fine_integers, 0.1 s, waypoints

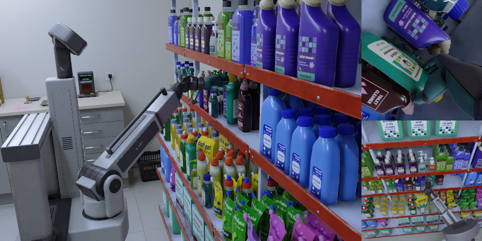R 692 251 506, 68 -73 -6, 73 68 -1, 64, tips 15 7 123, 22 85 123, 5 86 123, -12 85 120, -28 79 107. Base. Camera 78 -1336 832, 21 94 -27, 97 -23 -4
69235,25095,50586,6640,15321,-6319,6389,1533,653,12295,2232,8531,12293,506,8553,12316,-1174,8473,11962,-2786,7939,10692,0,0,0

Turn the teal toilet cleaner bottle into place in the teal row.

69818,24957,50586,4299,15972,-4094,4986,1323,3745,11596,2027,6500,12149,498,7468,12178,-1255,7928,11929,-2789,8013,10660,-4,32,1
